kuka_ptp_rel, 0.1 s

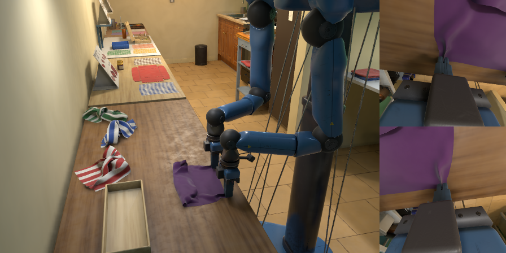R joints -34 -12 107 0 -95 34, 314 -57 813, 1 0 -100, -1 -100 0, 2. L joints -16 -17 111 0 -94 16, 319 145 813, 0 -1 -100, -1 -100 1, 2. Torso joints 744. Base. Camera 647 1065 1540, -18 -89 -42, -98 21 -2

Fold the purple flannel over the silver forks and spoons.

R: GRIP(3.4)
L: PTP_REL {A1 -0.22, A2 0.12, A3 -0.10, A4 0.00, A5 -0.03, A6 0.22}
L: GRIP(3.5)
